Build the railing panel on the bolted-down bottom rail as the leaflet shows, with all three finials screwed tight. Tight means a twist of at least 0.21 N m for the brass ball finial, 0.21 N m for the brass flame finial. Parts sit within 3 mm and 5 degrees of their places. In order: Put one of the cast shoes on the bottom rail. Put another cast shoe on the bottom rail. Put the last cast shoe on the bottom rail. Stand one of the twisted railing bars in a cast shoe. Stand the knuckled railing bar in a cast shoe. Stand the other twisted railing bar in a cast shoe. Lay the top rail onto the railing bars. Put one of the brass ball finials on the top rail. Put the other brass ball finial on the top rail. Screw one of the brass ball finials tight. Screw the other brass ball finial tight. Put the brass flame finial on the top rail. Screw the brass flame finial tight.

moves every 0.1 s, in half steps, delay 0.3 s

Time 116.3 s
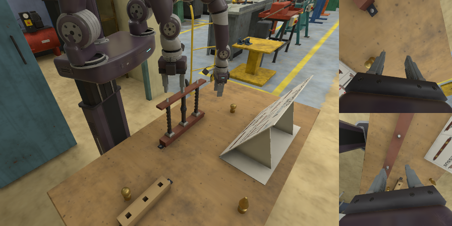C537 R496595401501600501600499494052e466474404 L565639473499600501481499598054e538518478

R452550420497436501500 L541510446498454499500
R451554421496434500500 L523508469498472499500
R450556423496432500500 L507502490
R446556426497430501500
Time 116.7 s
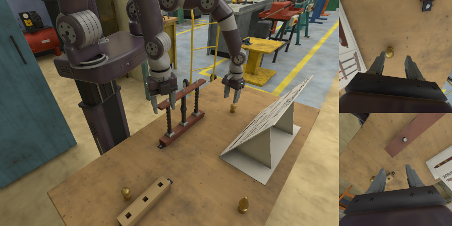C537 R486604383501600502591499542055e467480390 L578640457500600500440500580054e538527470

R446558426497430501500
R446560426496430500500 L499498502500500500500
R446560428498430499500 L499500502
R447560431500430500500
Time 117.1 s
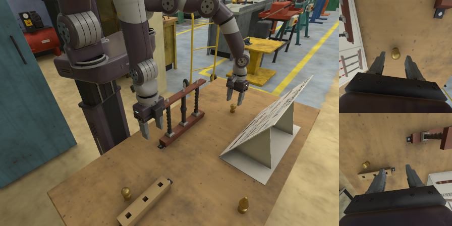C537 R476616367500600501557499582055e465491375 L579641456500600500436500577054e538529469

R450558428500430500500
R452554424498430499500
R447554429497430501500
R455548437496440500500e459554461
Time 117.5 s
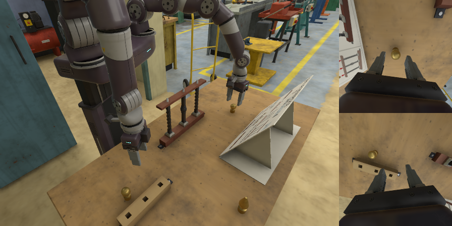C537 R465630351500600501507499600055e461503356 L579641456500600500436500577054e538529469

R467538449496452500500e468542469 L499498502
R481522469497472501500e484526483
R493508488499490502500e496512494
Re503504499
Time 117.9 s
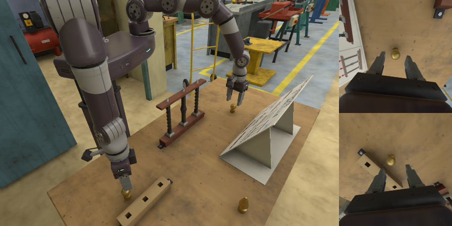C537 R455641338501600501462499593055e452514345 L579641456500600500436500577054e538529469

Re503502504
R499498502498500499500e503502504
Re498502513
Re502500505
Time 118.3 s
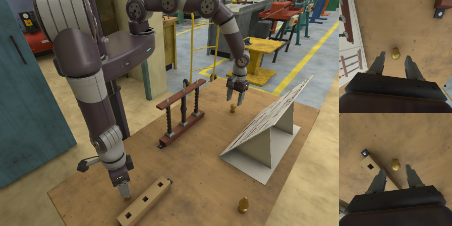C537 R455642337500600501458499591055e451515344 L579641456500600500436500577054e538529469

hold
hold
Re504500495
Re499502511
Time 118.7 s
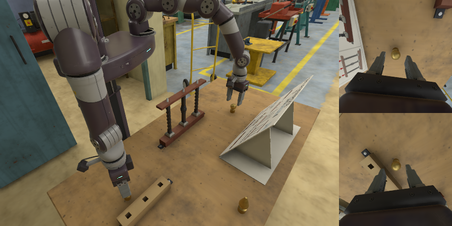C537 R455642337500600500458500591055e451515345 L579641456500600500436500577054e538529469

hold
hold
L501516507
L504534511
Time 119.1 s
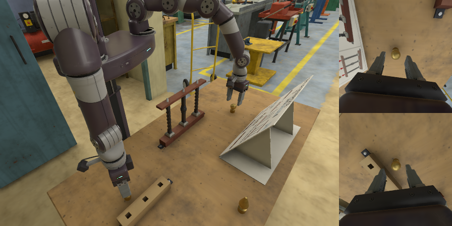C537 R455642337500600500458500591055e451515344 L579641456500600500436500577054e538529469

L505542509
L502540505501500498494
L499532502
L497520501498500499500
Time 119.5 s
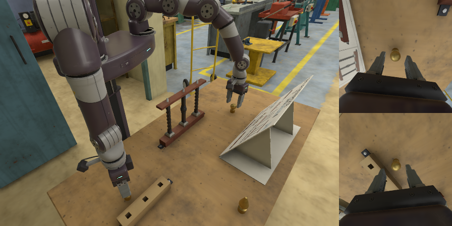C537 R455642337501600500458500591055e451515344 L580647457499600500436500577054e538536470

L497510501
L499502502
hold
hold
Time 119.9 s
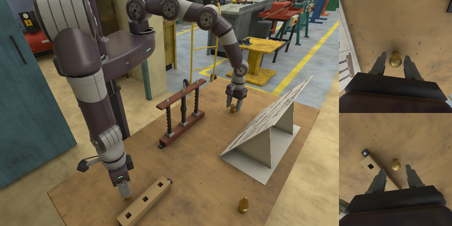C537 R455642337501600500458500591055e451515344 L579653457500600500436500577048e538541470

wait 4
L498498504
hold
hold
hold
L499498502500500500460
L499498502500500500460
L499498502500500500460
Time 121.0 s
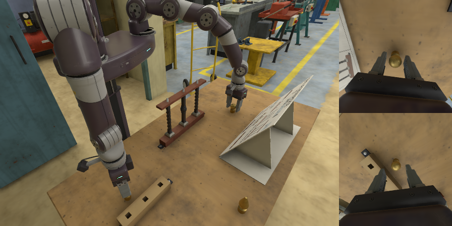C537 R455642337500600500458500591055e451515344 L580653457500600500436500577048e538541470

L499498502500500500490
L495484502500494500490
L489456499500484500490
L482428496500474500500
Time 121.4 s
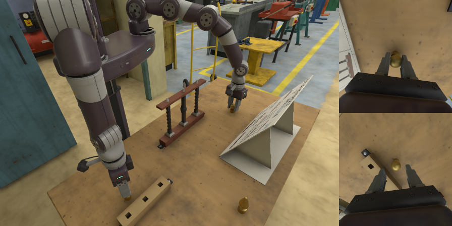C537 R455642337500600500458500591055e451515344 L580653457500600500436500577031e538541470

L469412494500464500500
L460406492500456500500
L453408491500454500500
L450410489501452503500
